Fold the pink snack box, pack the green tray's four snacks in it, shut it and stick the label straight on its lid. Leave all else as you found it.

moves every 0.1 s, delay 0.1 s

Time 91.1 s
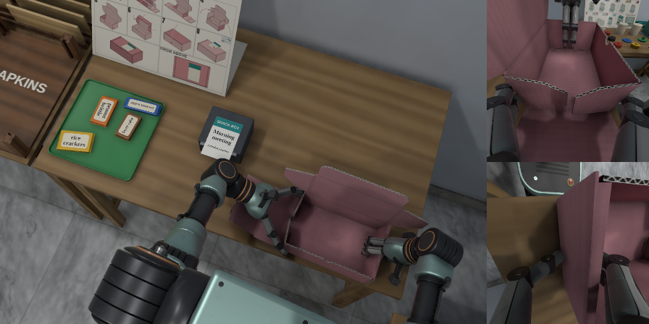C569 R583814308470594513413467536014t500486643i512517645m488517644e571740229 L533810328581547466462500408126t500585639i512420644m488422644e464739285

hold
Rt500524487i500479492m500482493
hold
Rt500526486i500479491m500482493
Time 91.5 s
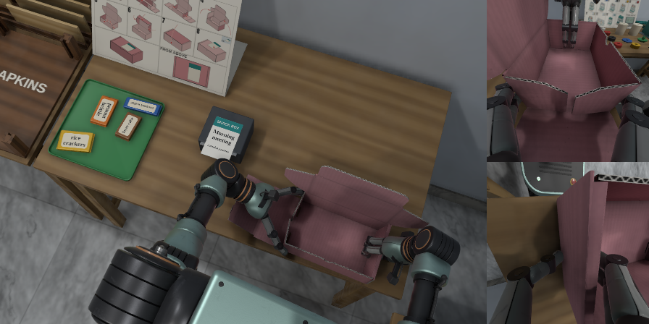C569 R583814308471595513413468537012t500486643i512515644m488515644e570740229 L533810328581547466462500408126t500585639i512420644m488422644e464739285

hold
Ri500482493m500485495
Ri500481492m500484494
R499500499501500502500
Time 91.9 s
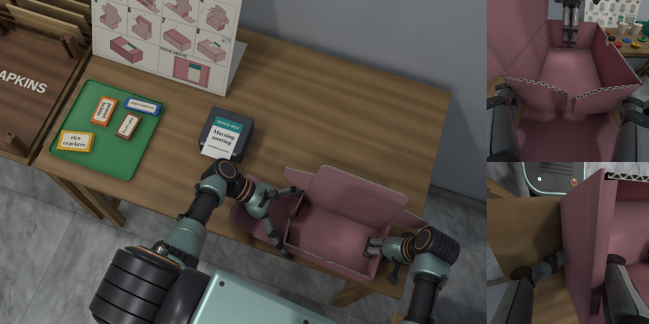C569 R583815307471595512412469537004t500490642i512511644m488511644e570740229 L533810328581547466462500408126t500586639i512419643m488422644e464739285

R501500497502501504500
R502499496503501507500
R503499496504500509500
R502499498502500505500t500522487i500479490m500483492
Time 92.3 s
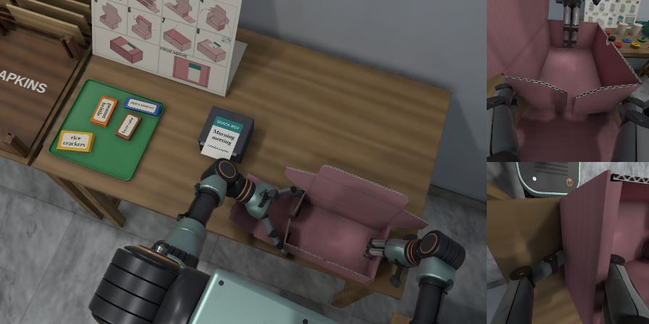C569 R583815307465592515415462536004t500490642i512511645m488512644e573740227 L534810328581547466461500408126t500586639i512420643m488422644e464739285

R501499499499500498500
R498500500498500494500
R497500500497500493500
R498500500498500495500
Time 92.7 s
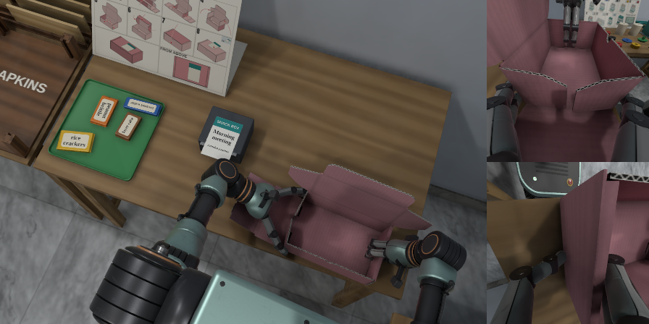C569 R584815306468594514414465537004t500490642i512511644m488511644e573740227 L534810328581547466462500408126t500585639i512420644m488422644e464739285

hold
R500500499500500499500
hold
hold
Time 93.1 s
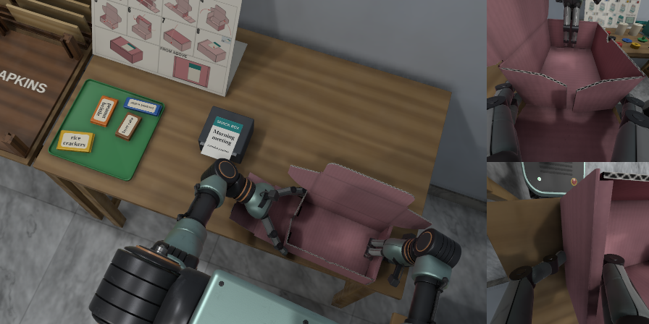C569 R584815307471595513413469538004t500490642i512511644m488511644e571740228 L533810328581547466462500408126t500585639i512420644m488422644e464739285

hold
Lt500499500i500501500
Lt500501500i500499500
Lt500502499i500498499m500498499
Lt500503498i500497498m500496498
Li500499499
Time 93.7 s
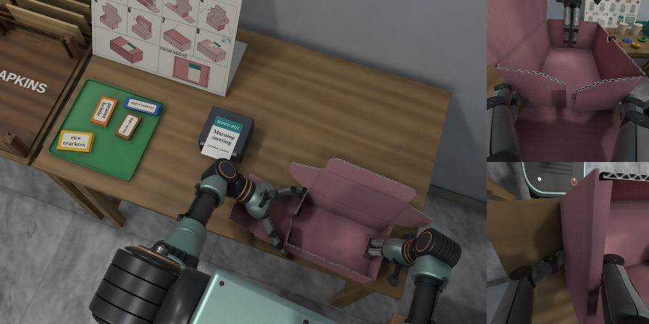C569 R584815307471595513413469538004t500490642i512511644m488511644e571740228 L534810328581547466462500408126t500587639i512417642m488422644e464739285

hold
Lm500499499
Lt500498501
L501497498t500500499i500496497m500495496
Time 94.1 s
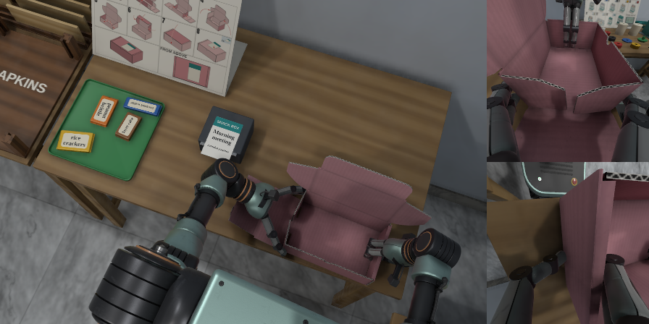C569 R584815307471595513413469538004t500490642i512511644m488511644e571740228 L534810328581547466461500408126t500589637i512416641m488418643e464739285

L502495497t500499500
L504493496i500498498
L506493496
L506494497
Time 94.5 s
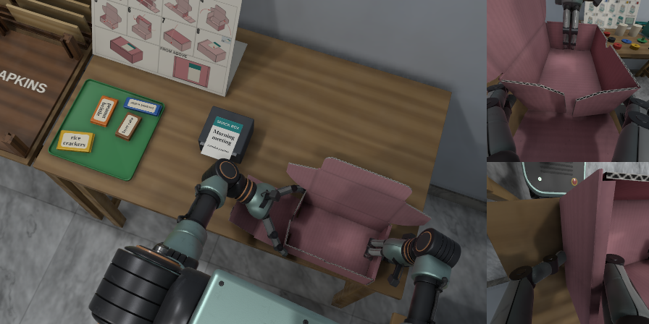C569 R584815307471595513413469538004t500490642i512511644m488511644e571740228 L535808327581547466462500408126t500588637i512413639m488414639e464739282

Lt500501499i500503501m500501500
Lt500496502i500506503m500504502
Lt500491505i500510505m500508504
Lt500482509i500517508m500515507
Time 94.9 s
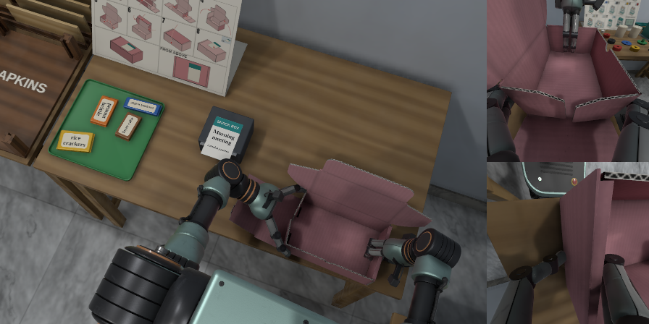C569 R584815307471595513413469538004t500490642i512511644m488511644e571740228 L536807327581547466462500408126t500588637i512414639m488415639e464740282

Rt500522488 Lt500471510i500525509m500523508
Lt500472509i500524508m500521507
Lt500467510i500528509m500526508
L502501498m500527508
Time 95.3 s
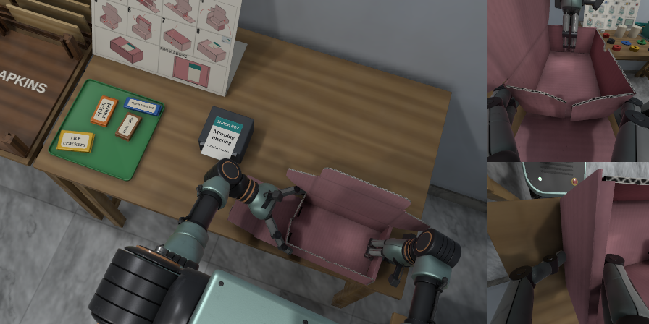C569 R584815306472595513413469538004t500490642i512511644m488511644e571740228 L535807327581547466461500408126t500580641i512422643m488423643e464739282

L502503498t500468509i500525508m500526507
L502505498t500471509i500523508m500523507
L502506498t500476508i500519507m500520506
L502507498t500481507i500515506m500515505
